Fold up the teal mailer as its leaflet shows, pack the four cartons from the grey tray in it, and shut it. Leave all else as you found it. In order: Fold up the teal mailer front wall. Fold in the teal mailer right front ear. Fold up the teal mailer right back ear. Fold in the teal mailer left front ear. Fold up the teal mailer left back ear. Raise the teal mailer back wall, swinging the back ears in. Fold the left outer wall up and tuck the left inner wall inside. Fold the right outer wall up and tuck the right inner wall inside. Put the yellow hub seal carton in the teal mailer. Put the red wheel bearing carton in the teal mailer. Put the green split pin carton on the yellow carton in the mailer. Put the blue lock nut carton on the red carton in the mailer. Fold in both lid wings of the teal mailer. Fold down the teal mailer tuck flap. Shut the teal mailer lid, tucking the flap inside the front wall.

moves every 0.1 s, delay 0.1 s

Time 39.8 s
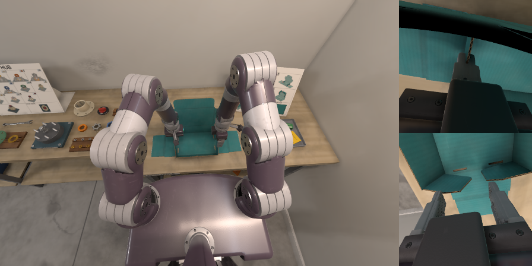C560 R523682344499600500493500600072e528558325 L463694353500600506600500506003e459572324

R500500499
R498505498
R496510497500499499500
R497510497500499499497
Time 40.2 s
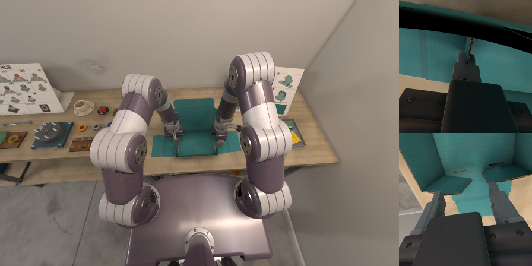C560 R523684344500600500493500600072e527559325 L463694353500600506600500506003e459572324

R499509499
R500509504
R500508510
R500508512
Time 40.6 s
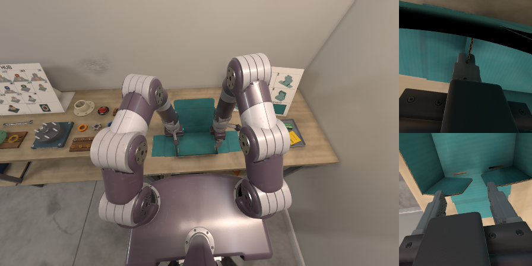C560 R522685346500600499492501600069e527560327 L464694353500600506600500506003e459572324

R500509512
R500508511
R500508509
R500506506
